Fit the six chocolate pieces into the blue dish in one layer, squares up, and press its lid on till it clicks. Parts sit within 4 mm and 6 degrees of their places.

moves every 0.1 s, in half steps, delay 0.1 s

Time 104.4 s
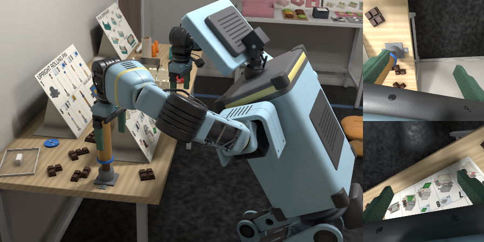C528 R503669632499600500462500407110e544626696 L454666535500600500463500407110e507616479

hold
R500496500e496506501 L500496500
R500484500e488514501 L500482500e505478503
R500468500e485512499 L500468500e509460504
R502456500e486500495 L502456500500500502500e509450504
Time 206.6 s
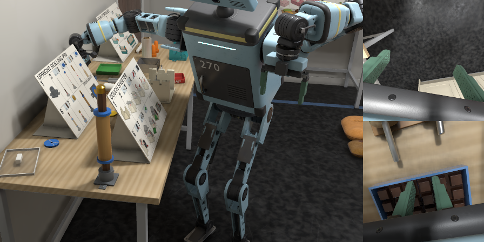C528 R380719774520598499489501401029e441641789 L582637557500600500586500449110e642583605

R500488500
R500478500e505500505
R500470500e508502506
R500468500
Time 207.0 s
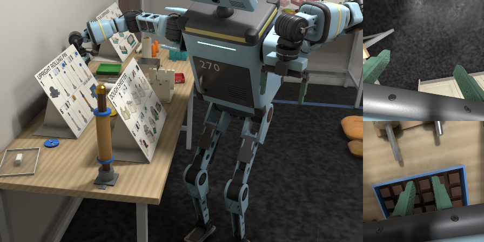C528 R380715774520598499490501401029e442641790 L582637557500600500586500449110e642583605

R500472502
R502480501
hold
R500498498
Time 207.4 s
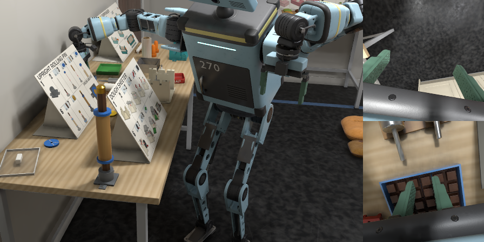C528 R380710774520598499489501401029e443640791 L582637557500600500586500449110e642583606

hold
hold
R510484500500500500534
R520464499
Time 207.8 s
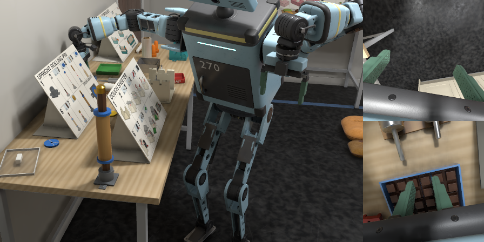C528 R380709774520598499489501401030e443640791 L581637557500600500586500449110e642583605

R531442493500498500500e530492524
R537426481500496502500e537494526
R538414468499494504500e535482525
R537406458499490506500e523460517
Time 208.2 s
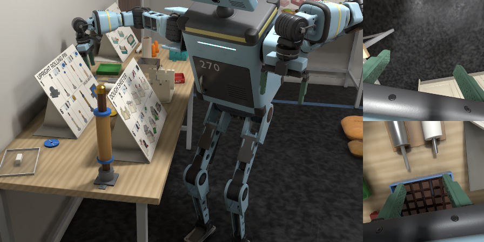C528 R387696771518598499491501400063e449638796 L581637557500600500586500449110e642583606

R534402451499488506500e515436511
R528402446499488506500e509426502
R519402442499488506500e501430494
R510404438499488506500e490432484
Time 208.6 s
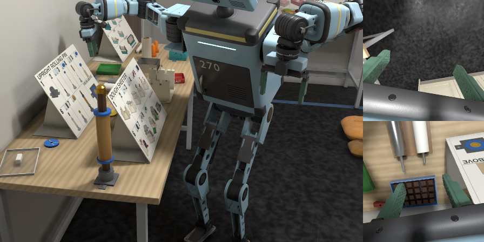C528 R394674760512599501500501400063e454626798 L582637557500600500586500449110e642583606

R499404436499492504500e479430474
R491406434e470430462
R485410428e462434452
R483420422e455458449
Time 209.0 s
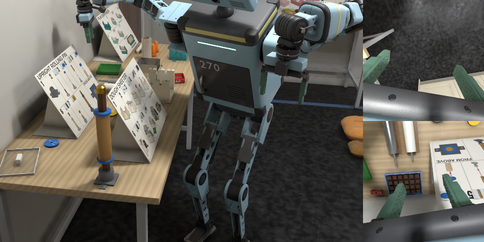C528 R393653747509600501504501400063e450611793 L582637557500600500586500449110e642583605

R487436429e460468454
R491454445e474466461
R495476468e488476476
Re496492491
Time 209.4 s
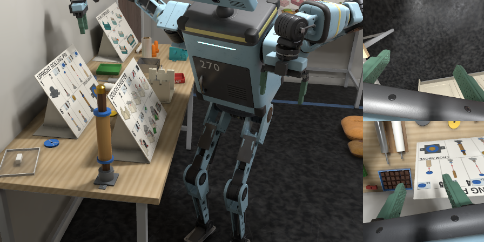C528 R391640733510600501504501400063e442602783 L581637557500600500586500449110e642583606

hold
hold
R500500500 B501500500
B506503500
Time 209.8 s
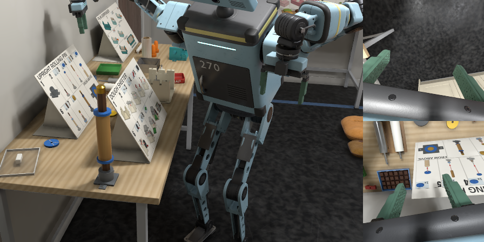C528 R390640732510600501504501400063e442601782 L581637557500600500586500449110e642583606

B515507500
B526512500
B537517500
R498500492 B545521500
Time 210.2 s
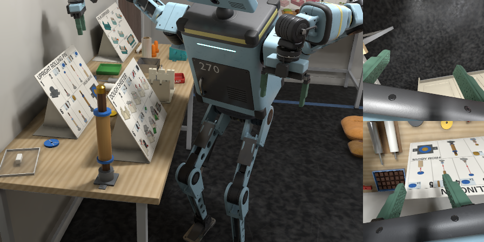C528 R390640724510600500504500400063e441601775 L581637549500600499586500449110e641583599

B551524500
B555526500
B558527500
B558526500
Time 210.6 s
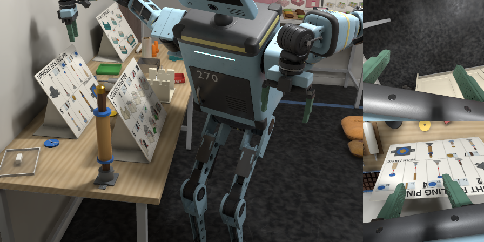C528 R387640698510600501504500400063e439601751 L578637523500600500586500449110e639583575

B556525500
B551524501
B545521501
B537517500
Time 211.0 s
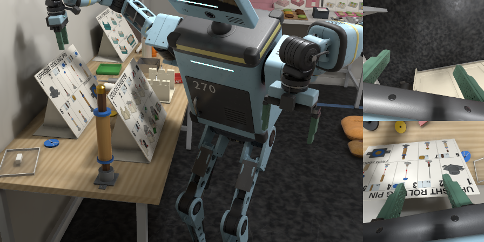C528 R384640671510600501504501400063e435601724 L575637496500600500586500449110e636583548

B528513500
B517508500
B507503500
hold
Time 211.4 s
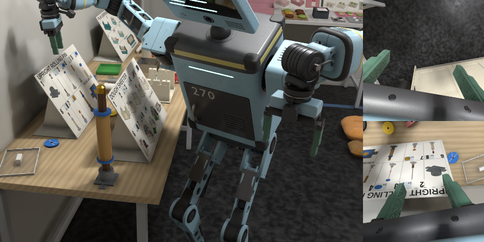C528 R382640659510600501504501400063e434601710 L574638484500600500586500449110e634583534

hold
hold
hold
hold
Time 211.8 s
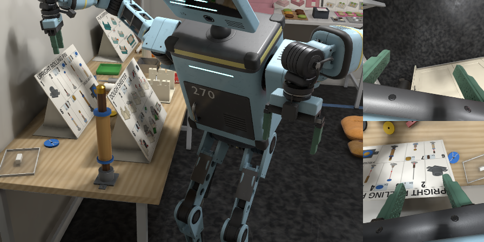C528 R383640660510600501504500400063e434601710 L574637485500600500586500449110e634583534

hold
hold
hold
hold
R493504481e493490487
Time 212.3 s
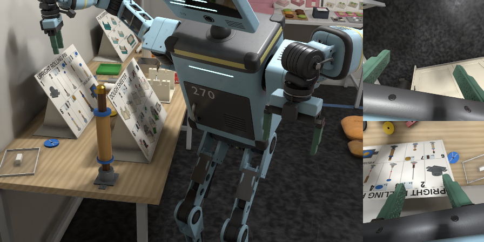C528 R383640660510600501504500400063e434601710 L574637485500600500586500449110e634583534

R487510462e483484473
R479518439e466496461
R474522424
R473528422
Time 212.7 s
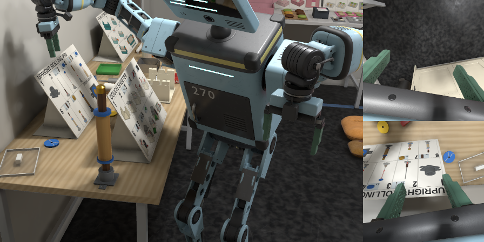C528 R380642652510600501504501400063e430599704 L574637485500600500586500449110e634583534

R476532424
R480534425
R482538426
R482540424e479480437
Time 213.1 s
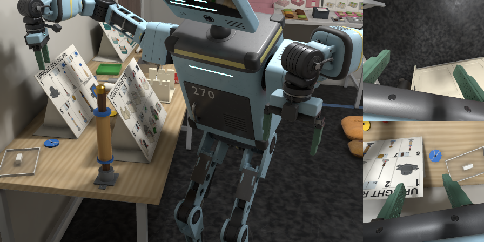C528 R375649635510599501504501400063e419603693 L574637485500600500586500449110e634583534

R481548420e483470428
R482558416
R482568418499498502500
R479578421498492507500
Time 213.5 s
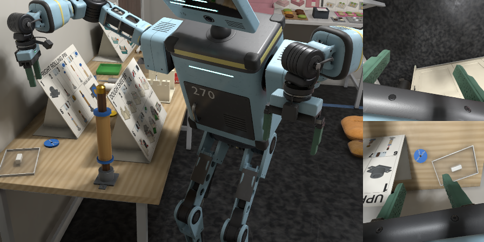C528 R371659619510599501504501400063e414599677 L574637485500600500586500449110e634583534

R475588432498490509500
R474596444498490509500
R476600452496488509500
R481604455496488509500
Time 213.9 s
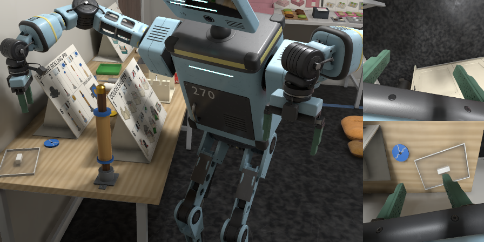C528 R366679604506600502510501401063e410603660 L574637485500600500586500449110e634583534

R486598458498490507500
R491586461498492507500
R495570468
R498552476
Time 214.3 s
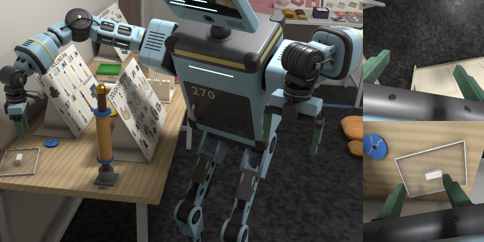C528 R363700595501600500518500402063e407611648 L574637485500600500586500449110e634583534

R500536482
R499522488
R499512494
hold
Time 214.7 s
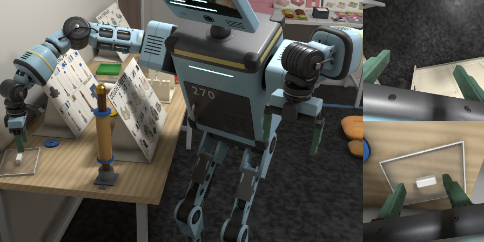C528 R362709591500600500518500402063e407616642 L574637485500600500586500449110e634583534

R500500500500498500500
hold
hold
R496506499
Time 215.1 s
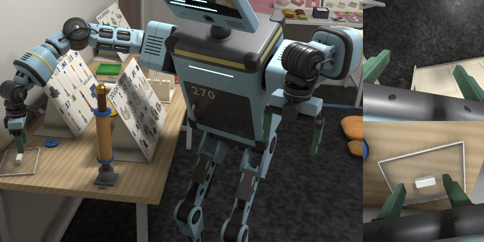C528 R362709591500600500519500402063e407617641 L574637485500600500586500449110e634583534

R487516497
R481524496500498500500
R479530497
R485534497500498500500
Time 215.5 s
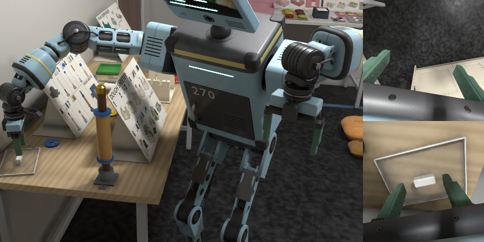C528 R360712590500600500520500402063e406620639 L574637485500600500586500449110e634583534

R491536498
R498530499
R500524500
R500516500
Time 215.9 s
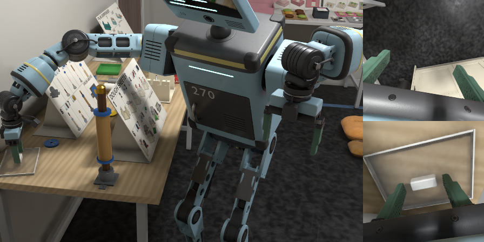C528 R358720590500600500521500402063e407626635 L574637485500600500586500449110e634583534

R500508500
R500504500
hold
hold
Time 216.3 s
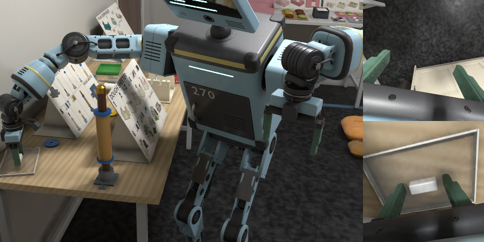C528 R358722590500600500521500402063e407628635 L574637485500600500586500449110e634583534

R500500500500500500460
R500500500500500500460
R500500500500500500460
R500500500500500500460
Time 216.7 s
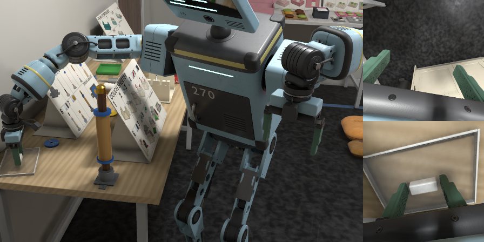C528 R358722590500600500521500402047e407628635 L574637485500600500586500449110e634583534

R498500500500500500490
R500486500500500500490
R500466500500500500490
R509440504
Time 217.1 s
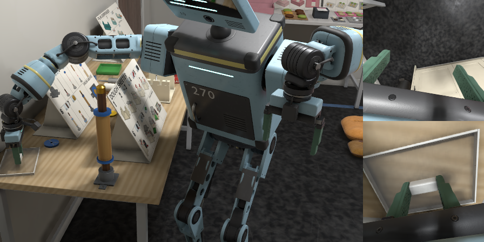C528 R358721590500600500521500402043e407627635 L574637485500600500586500449110e634583534

R521420509
R536404514
R550398521
R557396525
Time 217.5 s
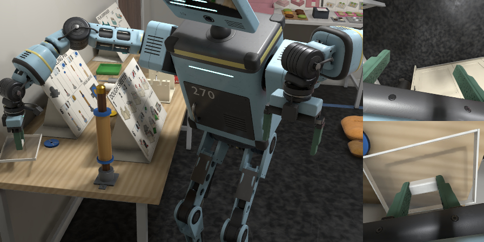C528 R362705592500600500521500402043e407614643 L574637485500600500586500449110e634583534

R563396530
R564398536502502500500
R563400540502504500500
R565404546502508500500
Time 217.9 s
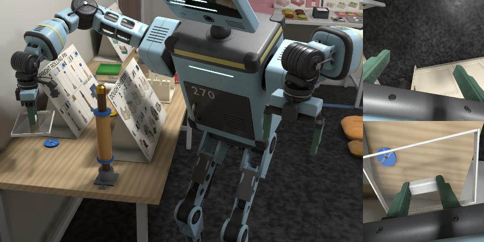C528 R375682598499600499520499402043e411600661 L574637485500600500586500449110e634583534

R564406553502510500500
R554416561502512500500e525500587
R537432569502512500500e522516585
R524448576501510498500e534498572
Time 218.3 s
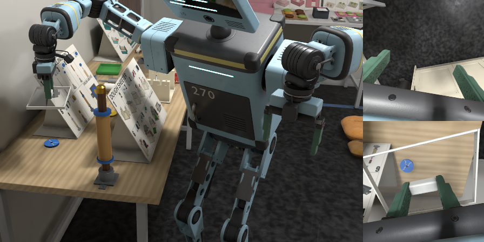C528 R388662609499600499513500401043e417595680 L574637485500600500586500449110e634583534

R512458586502510500500e547480569
R504464594502510500500e552482570
R502464602502512500500e558484570
R498462613502512500500e570480568
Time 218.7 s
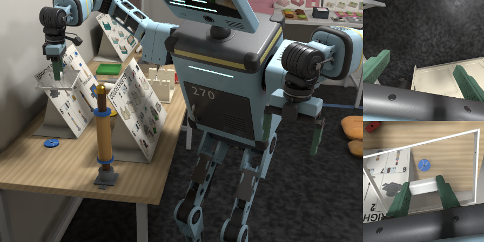C528 R392652627499600499506499400043e426594696 L574637485500600500586500449110e634583534

R498460620502512500500e577478564
R498460620502514500500
R499462607502512500500
R499470589502510500500
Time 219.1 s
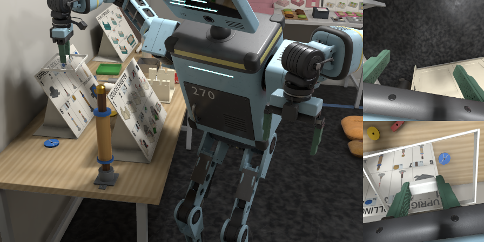C528 R392644651499600500496500400043e442591710 L574637485500600500586500449110e634583534

R499480558
R500492525
R499496504500502502500
hold
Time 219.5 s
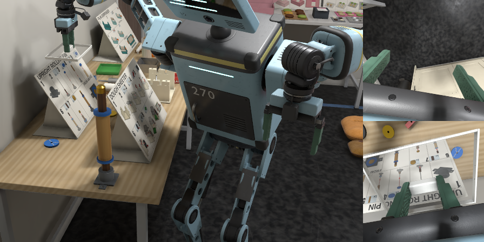C528 R392640664499600500492500400043e450590716 L574637485500600500586500449110e634583534

hold
B497499500
B489495500
B478490500
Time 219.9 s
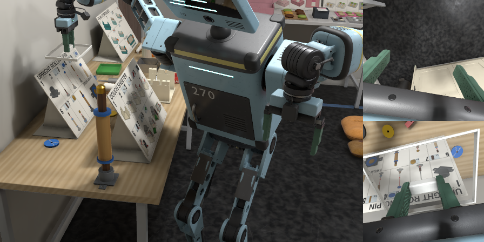C528 R392640664498600501491500400043e450590716 L574637485500600500586500449110e634583534

B468485500
B459481499
B451478499
B446475499
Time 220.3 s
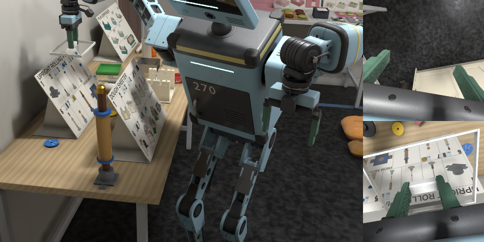C528 R393640679498600501491501400043e452590730 L575637499500600500586500449110e636583548

B443474500
B441473499
B442473499
B445475499
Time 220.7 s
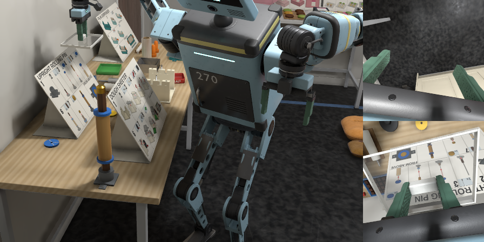C528 R396640707498600501491500400043e455590758 L578637527500600500586500449110e639583575

B450477500
B456480500
B465484500
R499500496 B475489499
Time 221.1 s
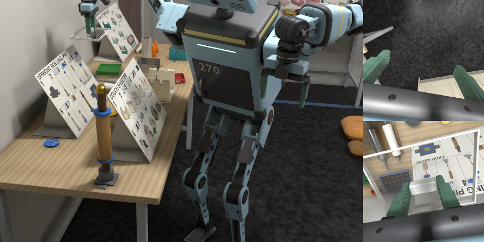C528 R400640734498600500491500400043e458590786 L581637554500600499586500449110e642583604

B485493499
hold
hold
R497504515 B500500500
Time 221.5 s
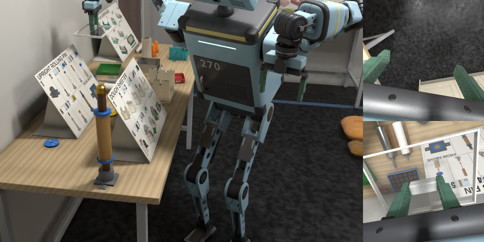C528 R400640741498600500491500400043e459590791 L581637560500600499586500449110e642583608

R494510543
R491516574
R487520592
R485528602e530530532
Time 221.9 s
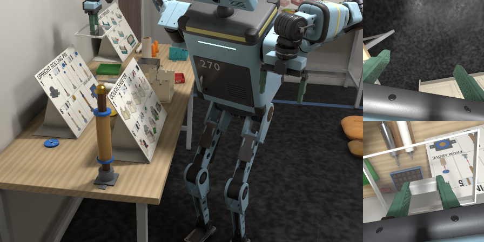C528 R399642749498600500490500400043e462592794 L581637560500600500586500449110e642583608

R485538609e523548536
R483558601e516550531
R479578585
R472598556
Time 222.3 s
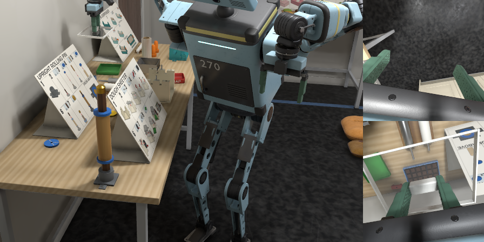C528 R396651771498600500491500400043e468601801 L581637560500600500586500449110e642583608

R465612527502500500500
R459616510
R456614504
R453614501e445546484
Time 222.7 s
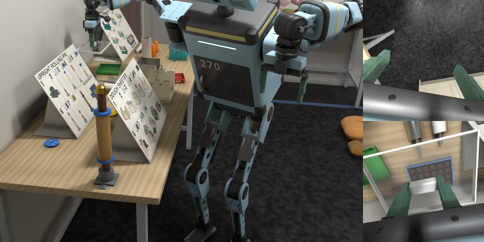C528 R388678780499600501491500400043e460611801 L581637560500600500586500449110e642583608

R452612499e442548479
R453602495e444542474
R459586493e448534471
R465566492e457530473
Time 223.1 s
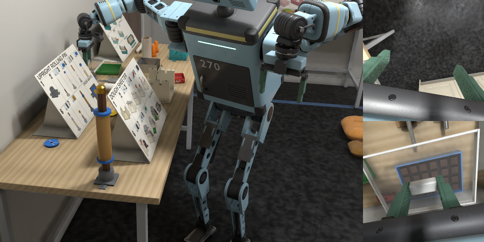C528 R378701780499600501491500400043e447620796 L581637560500600500586500449110e642583608

R473548492e464528478
R482532494
R489518496
R496508499
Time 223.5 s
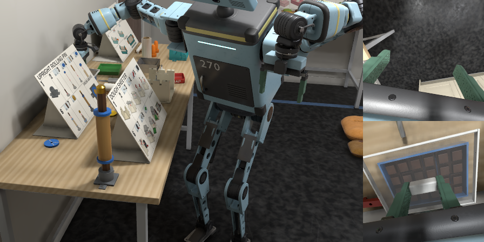C528 R373710779499600501491500400043e443624793 L581637560500600500586500449110e642583608

R498502500
hold
hold
R498502499
R493504498
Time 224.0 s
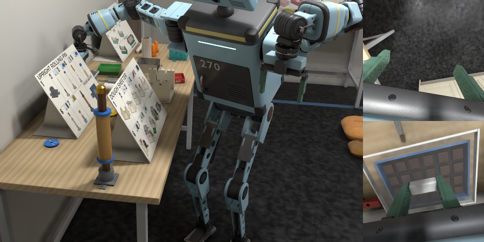C528 R372711779498600501491501400043e442624792 L581637560500600500586500449110e642583608

R489506498500500498500
R489508496
R491510498
R494510499
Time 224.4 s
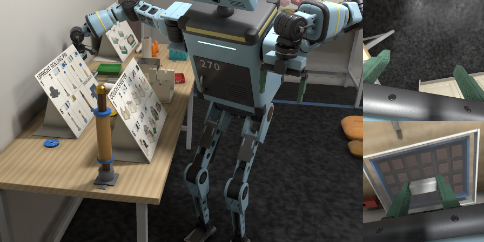C528 R370713778500600500491500400043e440626790 L581637560500600500586500449110e642583608

R496510499
R498510500
R500510500
R500508500
